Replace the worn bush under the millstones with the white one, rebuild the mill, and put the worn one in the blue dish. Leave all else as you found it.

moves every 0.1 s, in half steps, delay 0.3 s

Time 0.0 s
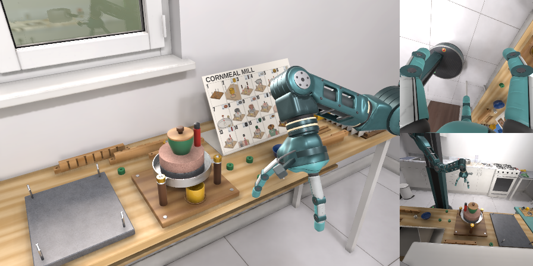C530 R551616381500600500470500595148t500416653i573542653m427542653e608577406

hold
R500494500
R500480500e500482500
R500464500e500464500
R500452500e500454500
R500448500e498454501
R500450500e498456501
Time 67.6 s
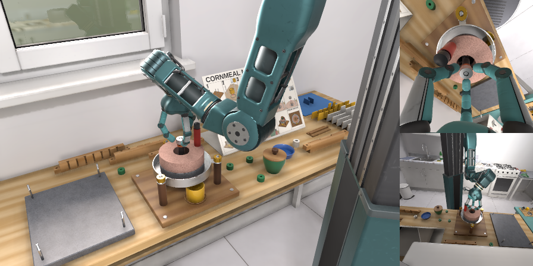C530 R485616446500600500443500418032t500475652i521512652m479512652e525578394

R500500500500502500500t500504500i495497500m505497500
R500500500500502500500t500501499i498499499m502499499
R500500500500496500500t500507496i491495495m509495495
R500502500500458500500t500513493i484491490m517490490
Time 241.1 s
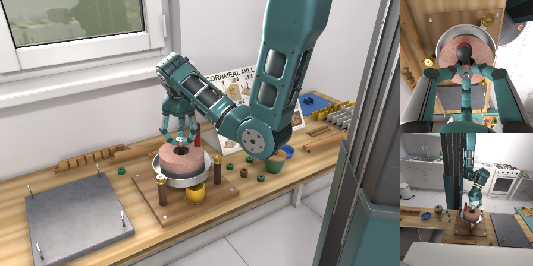C530 R485617446500600500485500401022t500481652i516509652m483510652e531580390

R500498500499502498500t500514493i484490491m515491491
Rt500512494i487492493m512492493
Ri488492493m512492493
R500498500i488492493m512492493
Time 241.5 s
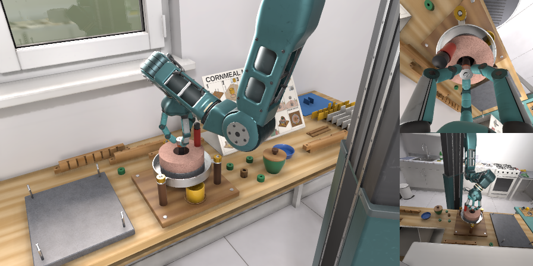C530 R485617446500600500441500419021t500481652i516509652m483510652e525578394

Ri487492493m512492493
R500496500t500512495i487491494m512492494
Ri487491494m512492494
Ri487491493m512492493
Ri487491493m512492493
Ri487491493m512491493
Ri487491493m512491493
Rt500506498i494495497m506496497
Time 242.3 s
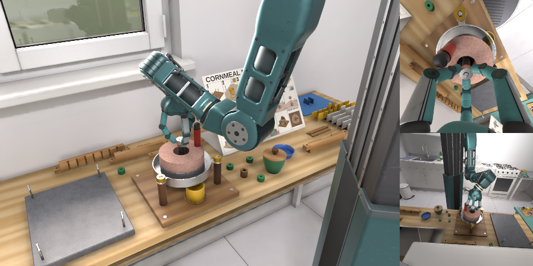C530 R485617446500600500441500419022t500480652i516509653m483510652e525578394

R500498500501502502500t500499500i499500500m501500500
Ri501500500m499500500
R500498500500502500500t500499500i501501500m498501500
R500500500500478500500t500498499i501501499
R500500500500436500500t500497500i502501500m498501500
R502500499500406500500t500497500i502501500
R502500499500396500500i502501500
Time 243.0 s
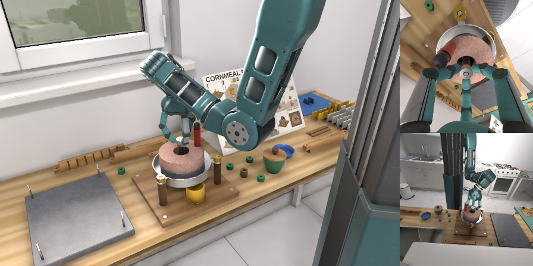C530 R485616446500600500440500420026t500478653i518510653m482511652e525578394

R502500499500396500500i502501500
R500500500501396502500m499501500
R500500500501418502500
R500500500503460501500
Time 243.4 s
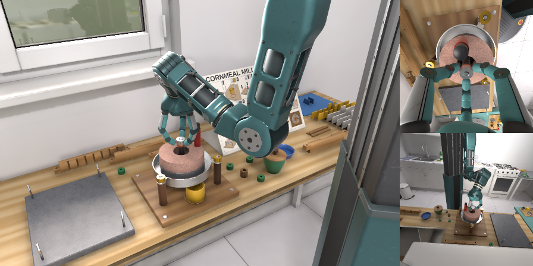C530 R484617446500600499497499400031t500475653i520512653m480512652e532580389

R500500500
hold
hold
hold
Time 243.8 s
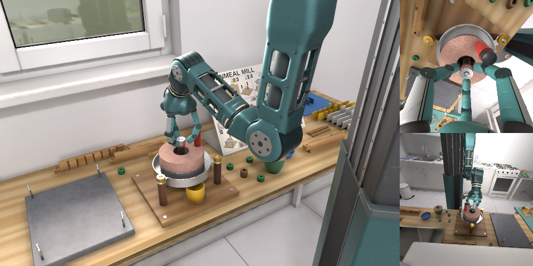C530 R485617446500600500551500414033t500475653i522512653m479512652e537580386

hold
R502502499
hold
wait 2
R500500500498498501500t500506499i495497499m504498500
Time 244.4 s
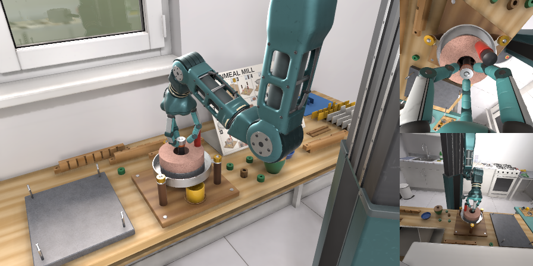C530 R485617446500600501551500414033t500475653i522512653m479512652e537580386

hold
R498500501500498500500t500505500i495497500m504498500
Rt500499500i499499500m504498500
R500500500500498500500t500503499i496498498m504498498
R500500500500504500500t500509496i488493493m511494494
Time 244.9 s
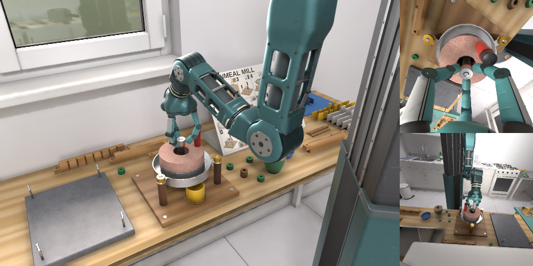C530 R485617446500600500552500414026t500479652i518511652m482511652e537580386

R500500500500542500500t500513494i485491491m514492492
R500500500500582500500i486492493
R500500500500602500500i486492493m514492493
R500498500499606498500t500513494i484491491m516491491
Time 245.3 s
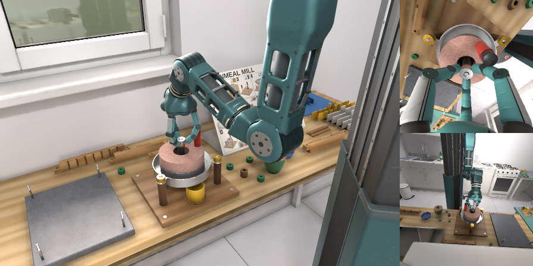C530 R485617446500600500551500414024t500479652i518510652m483510652e537580386

R500498500499606498500t500514493i482490490m518490490
R500498500502600499500t500515493i482489490m519489489
R500498500502564499500
hold
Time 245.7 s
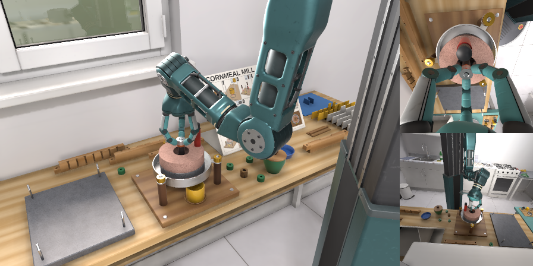C530 R485617446500600500485500401022t500480652i517510651m483510652e531580390

Rt500513495i484491492m515491492
Rt500510496i487492494m512493494
Ri487492494
Ri487492493
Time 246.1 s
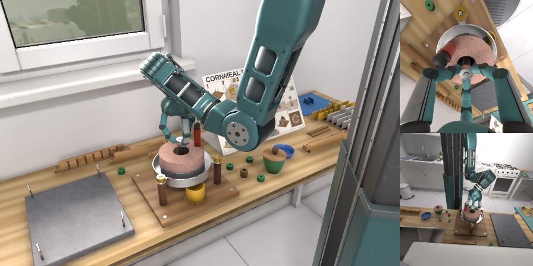C530 R484617446500600501441501420022t500481652i517510651m484509652e525578394

Rt500505498i493496497m507496497
R500500500500502500500t500501500i499500500m501500500
Rt500499500i501500500m499500500
R500500500500502500500t500498500i501501500m499501500
R500500500498478501500t500498499i502501499m498501499
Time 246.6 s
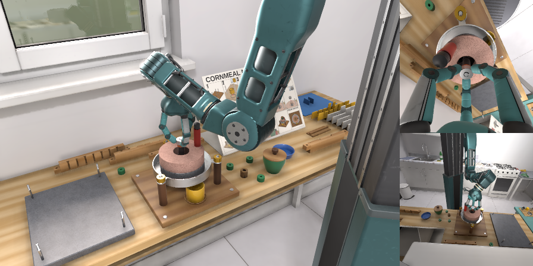C530 R484617446500600500441500419023t500480652i517510652m483510652e525578394

R500500500498436501500t500498499
R502500499500406500500t500498500i502501500m498501500
R501500497500396500500t500499500
R502500499501396502500
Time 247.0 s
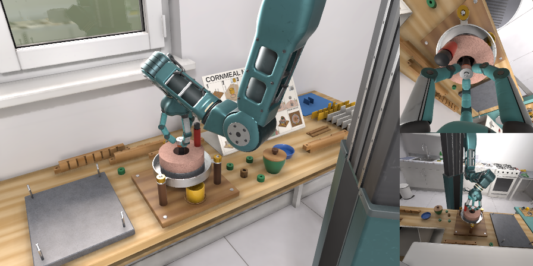C530 R484617446500600499451500413028t500478652i519511652m481511652e525578394

R500500500501396502500t500499500m499501500
R500500500503418501500
R501500502503460501500m499501500
hold
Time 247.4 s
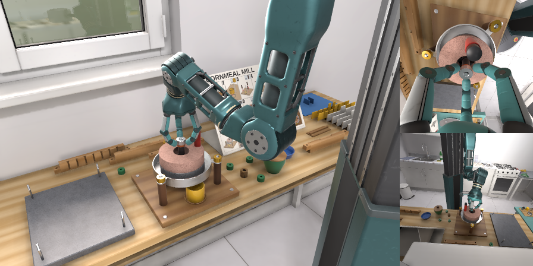C530 R485617446501600499526499403030t500476652i521512652m480512652e534580388

R500498500
hold
Rt500504500i496498500m503498500
R500502500498498501500
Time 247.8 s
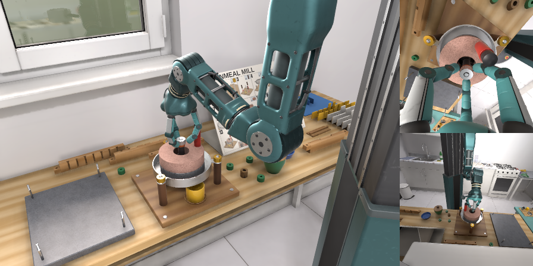C530 R485617446500600501551500414032t500475652i521512652m479512652e537580386

Rt500504500i496498500m503498500
R500500500500498500500i499500500m504498500
Rt500499500
R499500498500498500500t500503499i495497498m504498498
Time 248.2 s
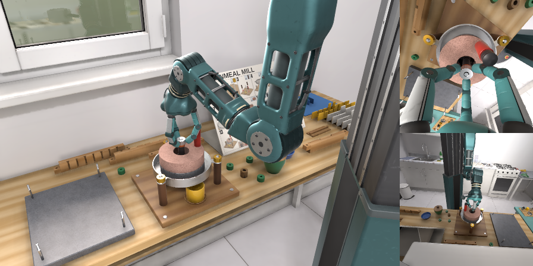C530 R485617446500600500552500414026t500479652i518511653m481511652e537580386

R500500500500522500500t500509496i487492493m510494494
R500500500500564500500t500512495i484491492m513493493
R500500500500594500500
R500500500500604500500t500512495m513492493
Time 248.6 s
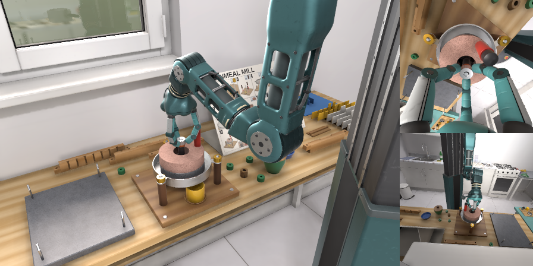C530 R485617446500600500551500414025t500479652i518510653m483510652e537580386

R500498500500608500500t500513494i484490491m515491492
R498498501499608498500t500515493i482489490m517490490
R500498500499582498500m518489490
R500498500502540499500t500515493i482489489
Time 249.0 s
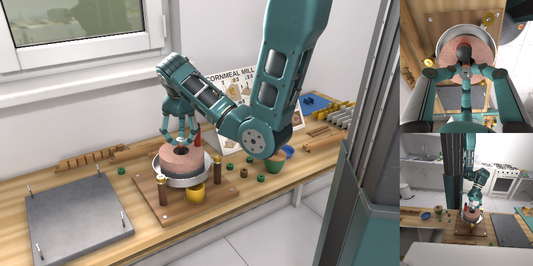C530 R485617446499600500485500401022t500480652i516509652m483510652e533580389

R500498500500510500500t500513494i484490491m515491492
Rt500510496i487492494m512493494
hold
Ri487492493
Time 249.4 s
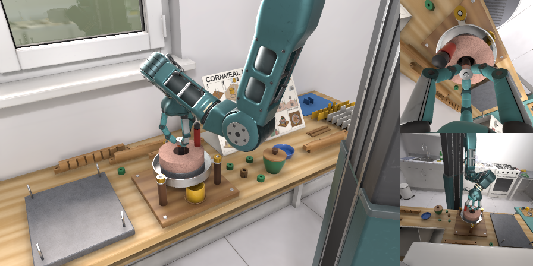C530 R484617446500600500440500420022t500480652i516509652m483510651e525578394

Rt500508497i490494495m509494496
Rt500503499i497498499m503498499
R500500500500502500500t500499500i501500500m499500500
Rt500499500
R500500500500496500500t500498500i501501500m499501500
R500500500500458500500t500498500i502501500m498501500
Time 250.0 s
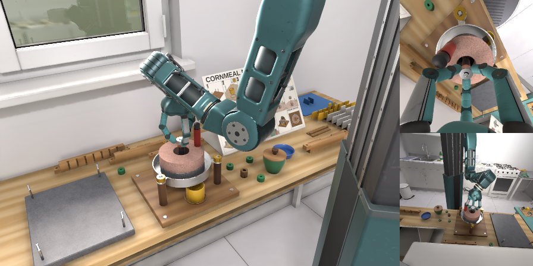C530 R485617446500600500441500419023t500480652i517510652m483510652e525578394

R500500500500416500500
R502500499500398500500i501501499
R502500499500396500500i502501500
R502500499501394502500m499501500
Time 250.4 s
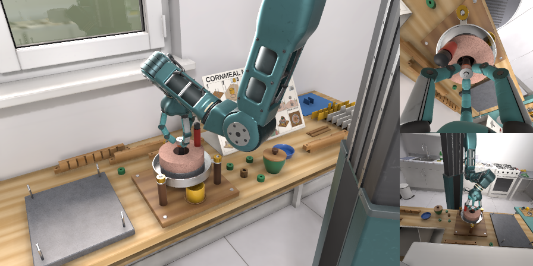C530 R484617446500600500459500409029t500477652i519511653m481511652e529579391

R500500500501402502500t500499500
R498498501501440502500
R498500501501478502500
hold
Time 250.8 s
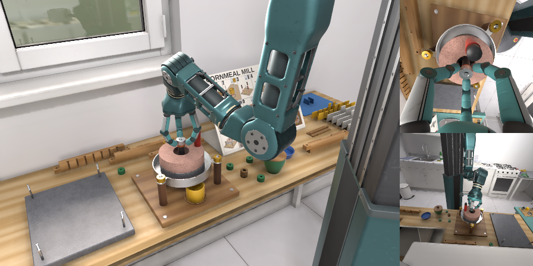C530 R485617446501600500535499406031t500476652i521512653m480512652e536580386

R500500500
Rt500503500i497498500m502499500
R502500499500500500500t500505500i495497500m504498500
R502500499500498500500t500505500
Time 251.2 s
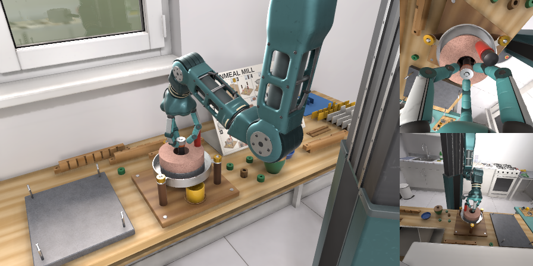C530 R484617446500600500551500414032t500475652i521512653m479512652e537580386

Rt500505500i495497500m504498500
R500500500500498500500t500501500i498499499m501500500
Rt500514494i482489490m517490491
R500500500500504500500t500527484i467481475m532482477
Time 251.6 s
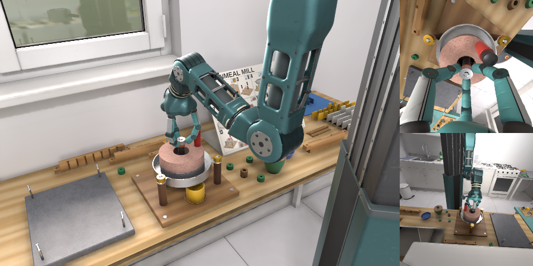C530 R485617446500600500552500415025t500479653i518510653m482511653e537580386

R499500498500542500500t500535476i458476462m540477464
R499500498500584500500
R499498498500604500500t500531480i463479468m535480470
R499498498500608500500t500533478i460477464m538478466
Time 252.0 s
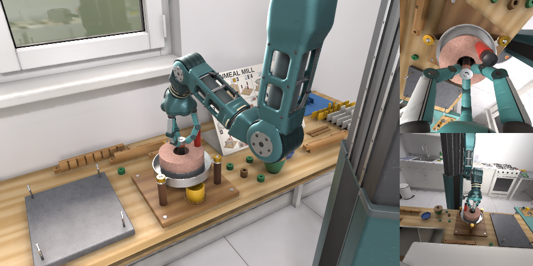C530 R485617446500600500548500412021t500481652i516509652m484509652e537580386

R499498498500608500500
R499498498499600498500
R500498500499564498500
hold
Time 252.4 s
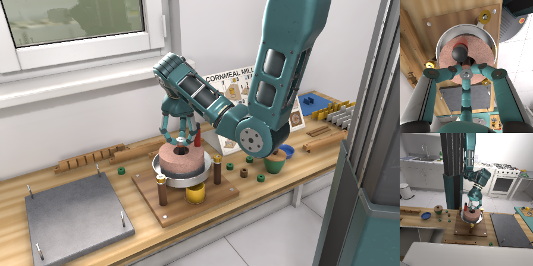C530 R485617446499600500475500403021t500481652i516509652m484509651e531580389

R499498498500506500500
hold
hold
Rt500526485i468482476m531482477
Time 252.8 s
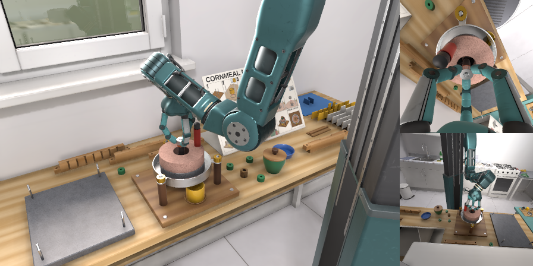C530 R485617446500600500442500419020t500482651i516509652m484509651e525578394

R500498500500504500500t500509496i488493494m512493494
R500498500500506500500t500499500i500500501m500500501
Rt500499500i501500500m499500500
R500500500500504500500t500499500i501501500m499501500
R500500500500496500500t500499499i501501499m499501499
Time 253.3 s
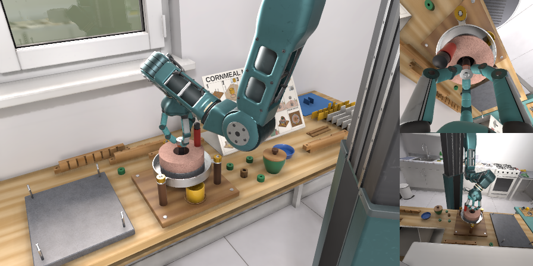C530 R485617446500600500440500420022t500480652i517510653m483510652e525578394

R500500500500462500500t500498499i502501499m498501499
R499500498500424500500t500498499
R501500497500408500500t500499500
R502500499500412500500
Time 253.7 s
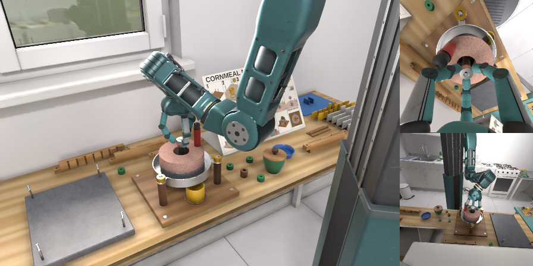C530 R484617446500600500444500417026t500478652i519511653m482511652e525578394

R501500502501444502500i501501500
hold
R500500500t500499501m499501501
R500500500500500500500i501501500
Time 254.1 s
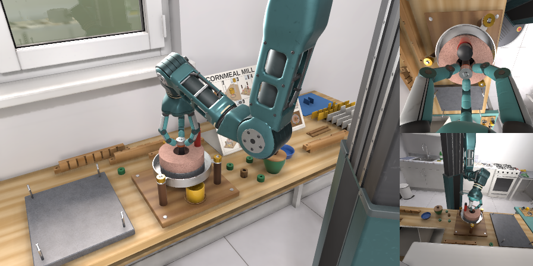C530 R485617446501600499503499400029t500477651i520511652m480511651e532580389

Rt500499501
Rt500499500
Rt500503500i498499500m502499500
Rt500505500i497498500m504498500
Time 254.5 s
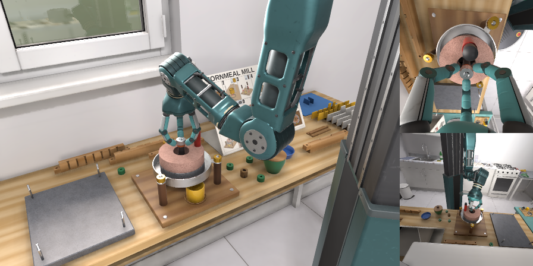C530 R484617446500600500507500400032t500476652i521512652m479512652e534580388

R499500498500498500500
Rt500505500i496498500m504498500
R499500498500498500500t500500499i496498500m504498500
R500500500500496500500t500502499i500500501m501500500
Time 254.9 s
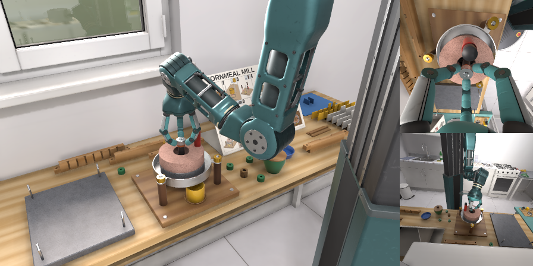C530 R485617446500600500507500400027t500479653i519511652m481511652e534580388

R500500500500504500500t500515493i484491491m517490490
R500502500500540500500t500528484i469482477m532482476
R499502498500576500500t500532481i465480471m536479470
R499500498500592500500
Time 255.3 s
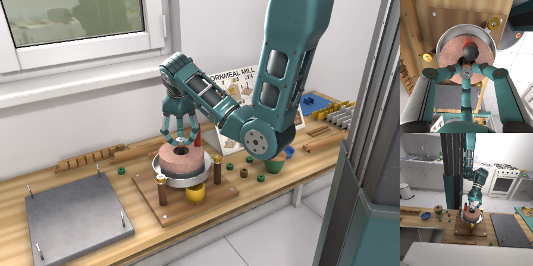C530 R485617446500600500507500400023t500480652i517510653m483510653e534580388

R500498500500590500500t500533478i463479468m538478467
R502498499499560498500t500535477i461477466m537478467
R503498497i461477465
hold
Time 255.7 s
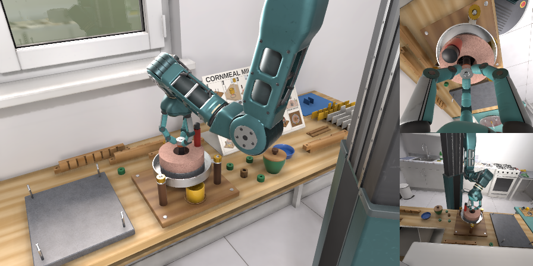C530 R484617446499600500456500410020t500481652i518510651m486508651e529579391

hold
R501498497499502498500t500519491i478487486m521488487
R501498497499504498500t500499500i500500501m501500500
R503498497500502500500i501500500m499500500
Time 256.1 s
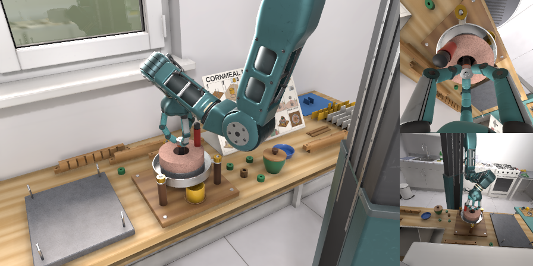C530 R484617446500600500441500419020t500481652i517510651m485508651e525578394

Rt500499500i501501500m499500500
R502498499t500499499i502501499m500500499
Rt500498499i502501500m499500499
Rt500492500i508504501m492504500
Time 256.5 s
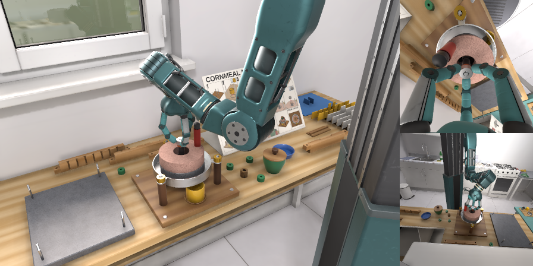C530 R484617446500600500441500419025t500479652i518510652m483510652e525578394

Rt500486500i512507501m485509500
Rt500483501i516509501m482511501
R500498500500498500500t500482500i517510500m483510500
R500492500500484500500t500482500i517510500m484509500
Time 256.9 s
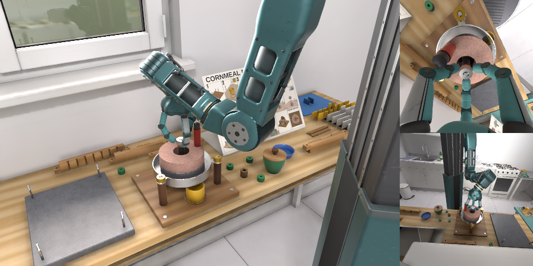C530 R485617446500600500441500420040t500471652i524514652m476514652e525578394

R500490500500466500500t500485500i514508500m487507500
R500492500500436500500
R500492500500418500500
R500472500500442500500
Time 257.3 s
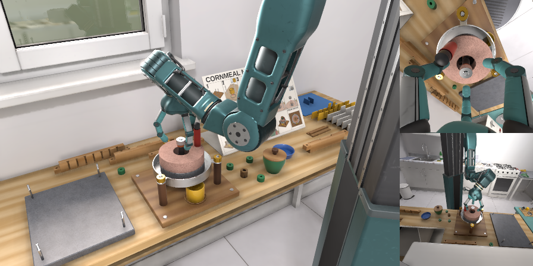C530 R485616446500600500448500415080t500451652i542524653m458524652e525578394

R502446499
R508426503501502502500
R520422507500512500500
R554448515500516500500
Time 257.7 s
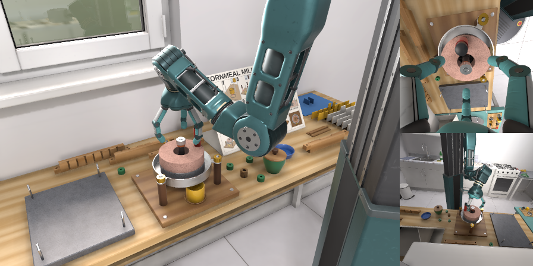C530 R485611446501600500489500401093t500445653i548528653m453527652e530579390

R588482524500518500500
R608502526497520499500
R609508528499522498500
R605520528500522500500
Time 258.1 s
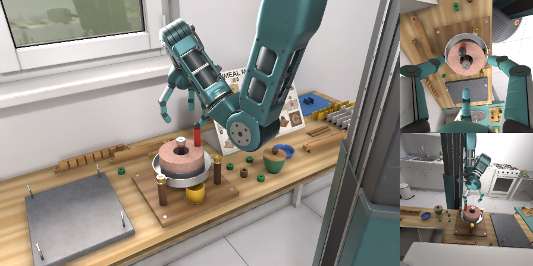C530 R496598449500600501479500402094t500445653i548528653m452527652e530579393

R600530528502520499500
R596542527501520497500
R595552526501522497500
R592558524501522497500
